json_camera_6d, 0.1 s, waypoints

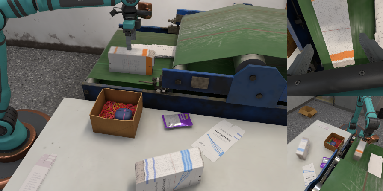R -59 -255 1156, 1 76 65, 16 -65 75, 89. Camera 732, -1 -75 -66
{"arm": {"position": [-0.059, -0.255, 1.156], "rotation": [-0.987, -0.101, 0.126, 0.161, -0.646, 0.746], "gripper": 0.089}}

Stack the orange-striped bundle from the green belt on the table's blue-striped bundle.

{"arm": {"position": [-0.058, -0.255, 1.159], "rotation": [-0.986, -0.103, 0.129, 0.165, -0.647, 0.745], "gripper": 0.089}}
